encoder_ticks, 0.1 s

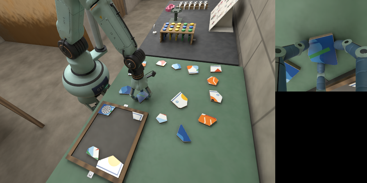R joints -5 21 123 -2 26 62, 379 38 14, 1 0 -100, 57 -82 1, 54, tips 0 -34 146, 30 19 146, -31 17 146. Torso joints 231. Base. Camera 696 -305 596, -46 46 -76, 80 58 -14
1986,2287,3442,2022,2349,2757,54,0,-34,146,30,19,146,-31,17,146,231,0,0,2048

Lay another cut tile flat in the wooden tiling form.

1988,2277,3443,2028,2357,2751,39,0,-23,144,18,11,143,-20,12,143,231,0,0,2048
